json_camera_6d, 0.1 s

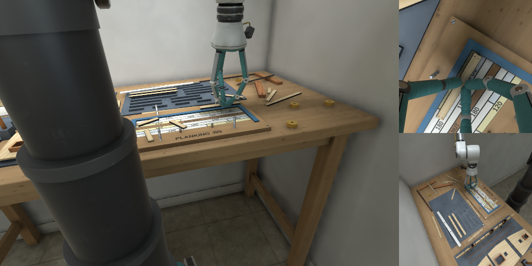R 73 -87 575, 2 82 57, 23 55 -80, 2, tips 0 -12 199, 4 3 199, -4 3 199. Base. Camera 1070, -6 -87 -49
{"arm": {"position": [0.073, -0.087, 0.575], "rotation": [0.974, -0.145, 0.174, 0.226, 0.549, -0.805], "gripper": 0.002, "thumb": [0.000, -0.012, 0.199], "index": [0.004, 0.003, 0.199], "middle": [-0.004, 0.003, 0.199]}, "base": [0.000, 0.000, 0.000]}

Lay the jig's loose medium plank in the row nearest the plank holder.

{"arm": {"position": [0.073, -0.077, 0.582], "rotation": [0.974, -0.145, 0.175, 0.226, 0.552, -0.803], "gripper": 0.005, "thumb": [0.000, 0.000, 0.195], "index": [-0.011, -0.007, 0.191], "middle": [0.012, -0.007, 0.192]}, "base": [0.000, 0.000, 0.000]}
